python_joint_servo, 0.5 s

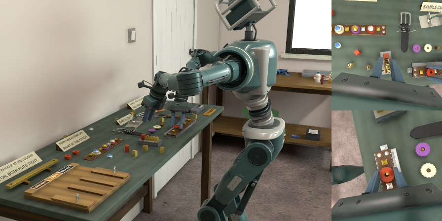R joints 84 14 -109 107 -105 48 9, 340 88 38, 0 42 -91, 100 -2 -1, 38. L joints 90 82 -101 133 -115 63 43, 399 289 124, 42 -11 -90, -25 -97 0, 23. Torso joints 404. Base. Camera -356 1813 632, 39 -88 -27, -92 -40 0
right.servo_j([1.467, 0.244, -1.902, 1.874, -1.838, 0.832, 0.158])
right.gripper.move(0.038)
left.servo_j([1.571, 1.430, -1.759, 2.328, -2.003, 1.091, 0.750])
left.gripper.move(0.023)
torso.move(0.404)
base.move(0.000, 0.000, 0.000)

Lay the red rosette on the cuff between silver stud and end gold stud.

right.servo_j([1.454, 0.244, -1.910, 1.867, -1.853, 0.823, 0.158])
right.gripper.move(0.037)
